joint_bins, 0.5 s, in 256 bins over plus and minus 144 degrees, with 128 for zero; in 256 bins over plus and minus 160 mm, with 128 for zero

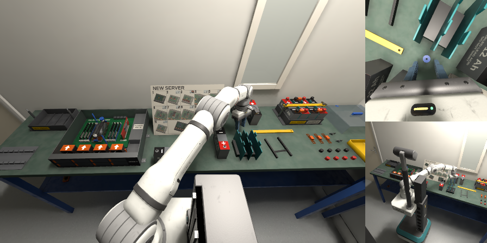R joints 128 67 46 -13 73 113, -420 -540 68, -12 21 -97, 83 55 1, 42. Torso joints 555. Base. Head -90 46. Camera -77 69 737, 0 -70 -72, -100 0 0

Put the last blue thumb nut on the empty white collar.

128 129 128 128 128 128 97 128 128 128 128 128 128
